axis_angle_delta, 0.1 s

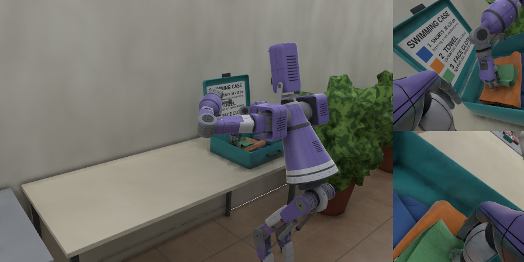R 505 -75 70, 0 -21 -98, 0 98 -21, 7, tips 16 38 123, 19 61 125, 4 61 125, -13 55 122. L 446 171 293, 6 -6 -100, -71 70 -9, 56, tips 15 -11 125, 21 -83 125, 4 -82 126, -13 -83 122. Base. Camera -1004 1525 922, 73 -60 -33, -63 -78 3

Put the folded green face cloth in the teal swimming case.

right position: -0.1 0.2 0.0; rotation: 0.98 -0.20 0.00 0.5; gripper: 0.0; thumb: 0.2 2.1 -0.9; index: 0.1 -1.5 -0.5; middle: 0.1 -0.7 -0.3; ring: 0.0 -0.1 0.0
left position: 0.0 0.0 0.0; gripper: 5.6; thumb: 0.0 -0.1 0.0; index: 0.0 0.1 0.0; middle: 0.0 0.0 0.0; ring: 0.0 0.0 0.0
base: 0.0 0.0 0.0
